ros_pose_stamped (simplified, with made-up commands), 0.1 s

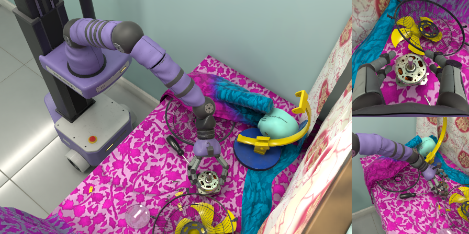R 779 -125 75, 55 -55 -63, -70 -71 0, 61, tips 18 -39 146, 18 38 147, -18 52 146, -18 -52 146. Camera 982 -598 1255, -32 43 -84, 79 62 2
pose: {position: {x: 0.7795, y: -0.1253, z: 0.0746}, orientation: {x: 0.836, y: -0.344, z: 0.395, w: 0.164}}
gripper: {position: 0.0609}
thumb: {thumb_x: 0.0184, thumb_y: -0.0386, thumb_z: 0.1465}
index: {index_x: 0.0184, index_y: 0.0383, index_z: 0.1466}
middle: {middle_x: -0.0184, middle_y: 0.0521, middle_z: 0.1464}
ring: {ring_x: -0.0184, ring_y: -0.0520, ring_z: 0.1463}

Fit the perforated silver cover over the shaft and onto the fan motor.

pose: {position: {x: 0.7795, y: -0.1253, z: 0.0809}, orientation: {x: 0.836, y: -0.344, z: 0.395, w: 0.164}}
gripper: {position: 0.0601}
thumb: {thumb_x: 0.0184, thumb_y: -0.0366, thumb_z: 0.1465}
index: {index_x: 0.0184, index_y: 0.0360, index_z: 0.1466}
middle: {middle_x: -0.0184, middle_y: 0.0482, middle_z: 0.1467}
ring: {ring_x: -0.0184, ring_y: -0.0483, ring_z: 0.1467}
